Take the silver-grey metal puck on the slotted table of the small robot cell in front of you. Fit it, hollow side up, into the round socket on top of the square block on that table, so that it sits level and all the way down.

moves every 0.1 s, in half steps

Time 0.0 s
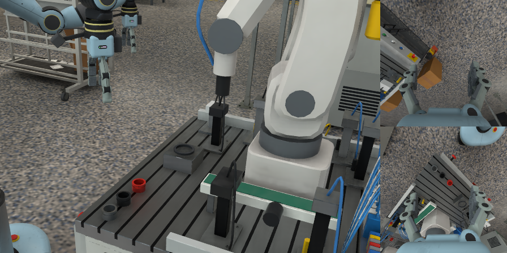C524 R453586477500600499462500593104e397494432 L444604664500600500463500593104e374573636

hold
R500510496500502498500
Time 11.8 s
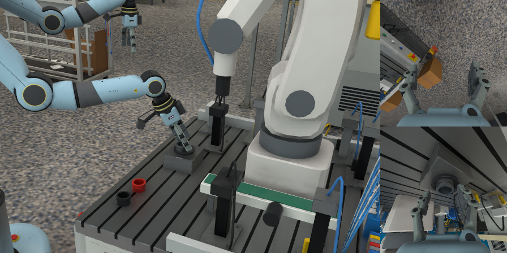C524 R505646533546588512476500597060e403595504 L444604664500600500463500593104e374573636

R492498499500500500495
R486498499500500500490
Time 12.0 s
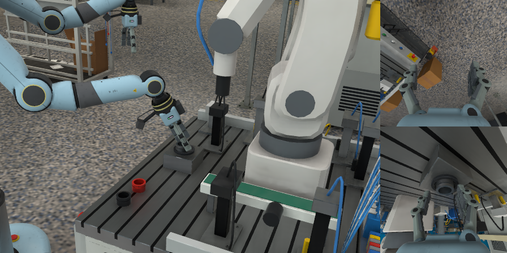C524 R505645533546588512476500597059e403596503 L444604664500600500463500593104e374573636

R484500501
R488500501
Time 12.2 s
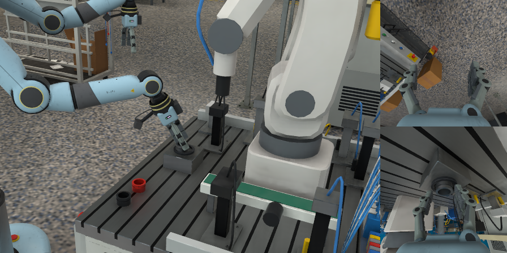C524 R503645533546588512476500597050e401597503 L444604664500600500463500593104e374573636

R492500501
hold
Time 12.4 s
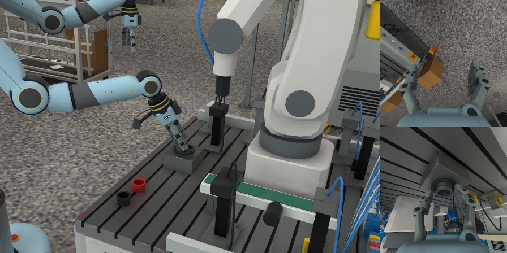C524 R503646533546588512476500597050e401598503 L444604664500600500463500593104e374573636

hold
R500498500500500500486
hold
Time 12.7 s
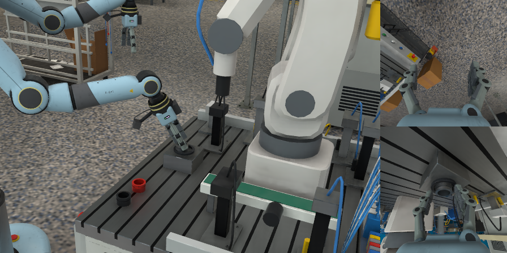C524 R502646533546588512476500597050e401598503 L444604664500600500463500593104e374573636

hold
hold
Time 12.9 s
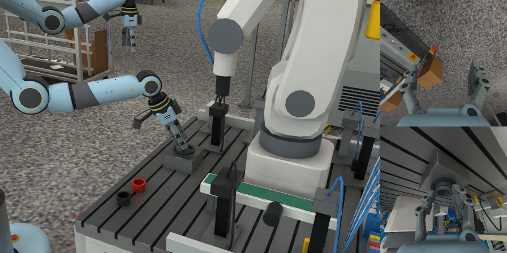C524 R503645533546588512476500597039e401597503 L444604664500600500463500593104e374573636

hold
R502500502500500500496
R506500501
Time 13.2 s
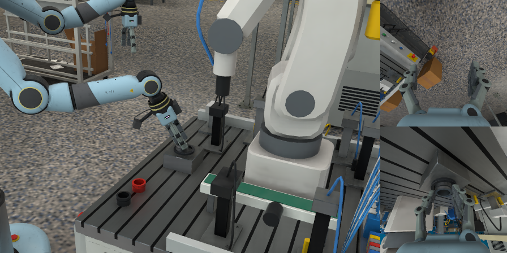C524 R503645533546588512476500597039e401597503 L444604664500600500463500593104e374573636

R508500503
R508500501
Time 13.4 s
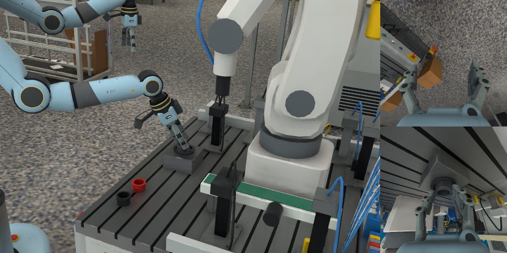C524 R503645534546588511476500597039e402597504 L444604664500600500463500593104e374573636

R506500501
hold
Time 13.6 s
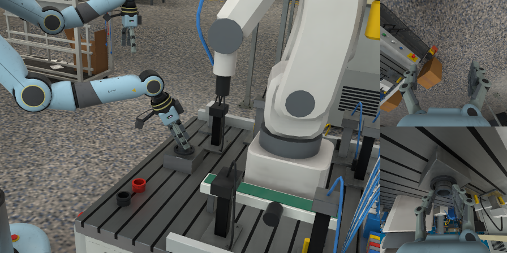C524 R504645534546588511476500597039e402596504 L444604664500600500463500593104e374573636

hold
hold
R500498500500500500521
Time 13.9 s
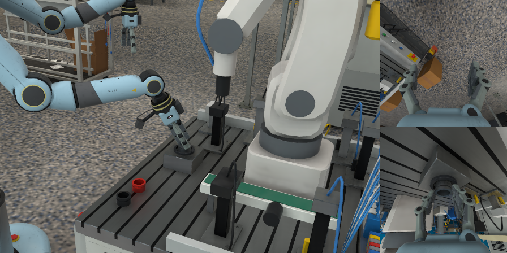C524 R505645534546588511476500597039e403596504 L444604664500600500463500593104e374573636

hold
hold
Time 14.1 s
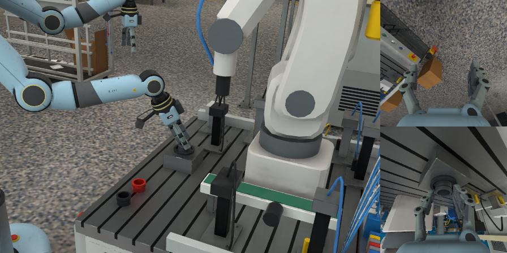C524 R505645534546588511476500597050e403596504 L444604664500600500463500593104e374573636

hold
hold
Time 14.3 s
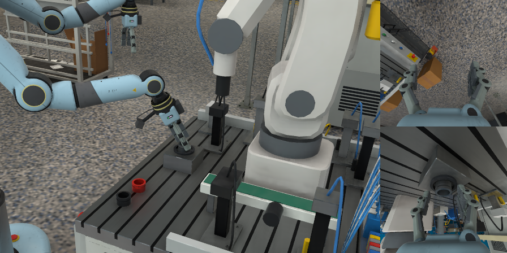C524 R505645534546588511476500597060e403596504 L444604664500600500463500593104e374573636

hold
R496492498
R492478499
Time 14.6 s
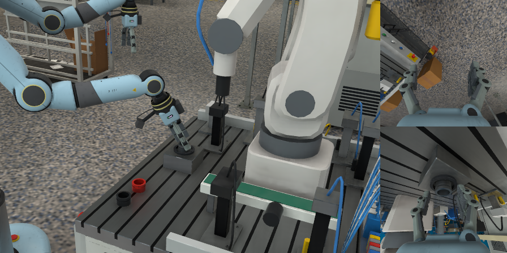C524 R504645534546588511476500597060e402596504 L444604664500600500463500593104e374573636

R484462495500500500518
R471446492
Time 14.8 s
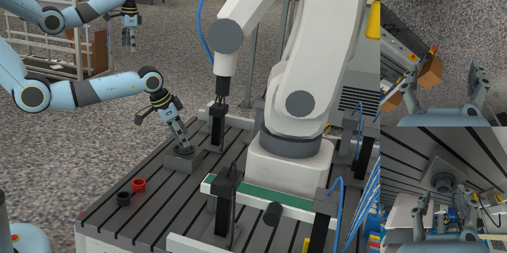C524 R504643534546588511476500597060e401597503 L444604664500600500463500593104e374573636

R455438488500500502540
R441432485499500506536
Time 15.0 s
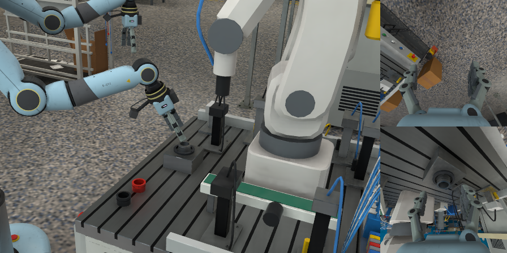C524 R499635532546588512476500597080e399599501 L444604664500600500463500593104e375573636

R434438484499500508500
R437448485499502508500
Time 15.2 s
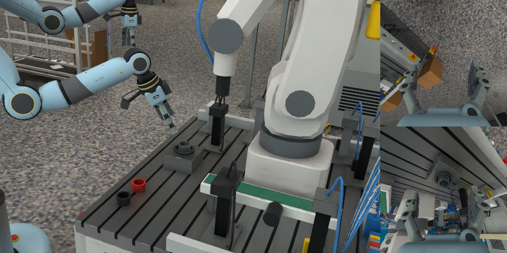C524 R492628531544589511476500597104e396601499 L444604664500600500463500593104e375573636

R447462488
R461474491498500504500
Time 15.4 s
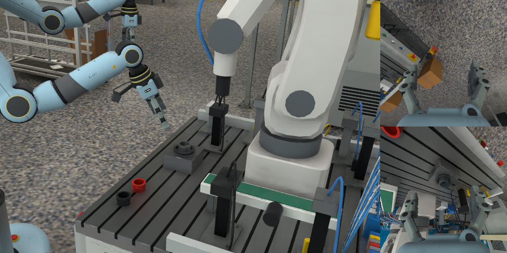C524 R486624530543590511477500597104e394602497 L444604664500600500463500593104e375573636

R477486494
hold
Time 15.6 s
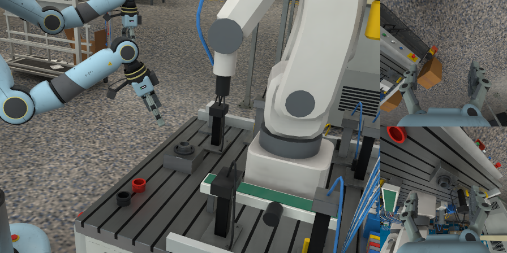C524 R484622529542590510476500597104e393602496 L444604664500600500463500593104e374573636

hold
hold
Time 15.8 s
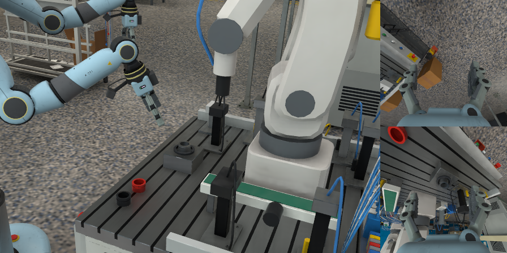C524 R484622529542590510476500597104e393602496 L444604664500600500463500593104e375573636

R498498500
hold
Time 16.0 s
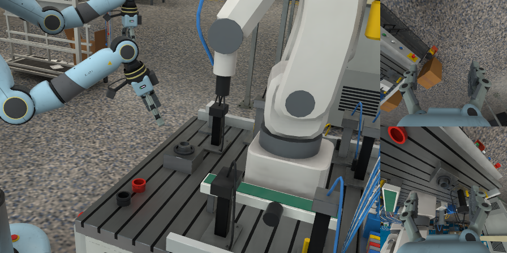C524 R484622529542590510476500597104e393602496 L444604664500600500463500593104e374573636

hold
hold
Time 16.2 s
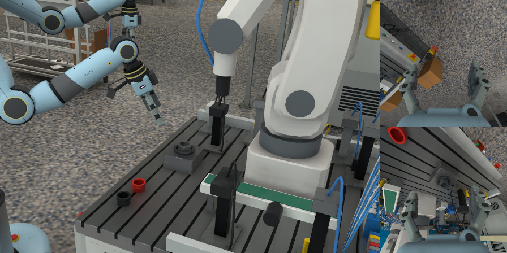C524 R484622529542590510476500597104e393602496 L444604664500600500463500593104e374573636

hold
hold
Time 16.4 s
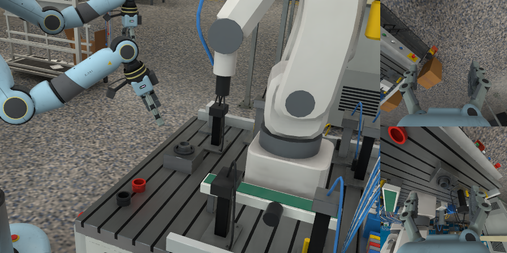C524 R484622529541590510476500597104e393602496 L444604664500600500463500593104e374573636

hold
hold
